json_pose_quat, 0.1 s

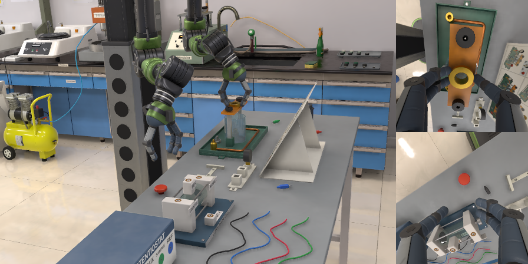R 250 -514 149, 0 0 -100, 42 91 0, 51, tips 0 -34 145, 12 33 146, -12 34 147. L 301 7 161, 0 0 -100, 100 1 0, 39, tips 0 29 145, 12 -28 146, -12 -28 146. Base. Camera 860 -1694 651, -37 87 -32, 93 37 -5
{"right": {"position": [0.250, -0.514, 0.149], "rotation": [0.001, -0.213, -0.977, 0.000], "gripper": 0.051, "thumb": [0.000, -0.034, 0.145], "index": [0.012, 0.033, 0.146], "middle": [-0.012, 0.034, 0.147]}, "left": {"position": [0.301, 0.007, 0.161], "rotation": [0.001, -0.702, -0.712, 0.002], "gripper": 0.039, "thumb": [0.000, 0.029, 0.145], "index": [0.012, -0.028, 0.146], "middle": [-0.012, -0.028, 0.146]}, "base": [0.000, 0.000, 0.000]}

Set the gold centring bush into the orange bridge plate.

{"right": {"position": [0.250, -0.514, 0.150], "gripper": 0.050, "thumb": [0.000, -0.034, 0.146], "index": [0.012, 0.033, 0.147]}, "left": {"position": [0.302, 0.008, 0.165], "rotation": [-0.001, -0.702, -0.713, 0.001], "gripper": 0.044, "thumb": [0.000, 0.031, 0.145], "index": [0.012, -0.031, 0.147], "middle": [-0.012, -0.031, 0.147]}}
